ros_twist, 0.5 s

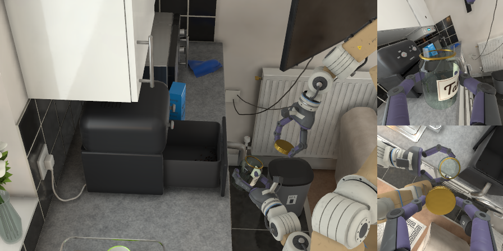R 363 -2 302, 10 32 -94, 96 -29 0, 53, tips 0 -34 146, 0 35 146. L 419 87 201, 91 -40 -10, -40 -83 -39, 61, tips 0 38 146, 0 -40 146. Camera -174 931 1256, 54 -53 -65, -68 -73 2

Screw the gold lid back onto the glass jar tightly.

right_twist: {linear: {x: 0.003, y: 0.085, z: -0.048}, angular: {x: 0.01, y: -0.01, z: 0.02}}
right_gripper: {position: 0.038}
right_thumb: {thumb_x: 0.000, thumb_y: 0.000, thumb_z: 0.000}
right_index: {index_x: 0.000, index_y: 0.000, index_z: 0.000}
left_twist: {linear: {x: -0.072, y: -0.015, z: -0.046}, angular: {x: -0.10, y: 0.04, z: -0.07}}
left_gripper: {position: 0.047}
left_thumb: {thumb_x: 0.000, thumb_y: 0.000, thumb_z: 0.000}
left_index: {index_x: 0.000, index_y: 0.000, index_z: 0.000}
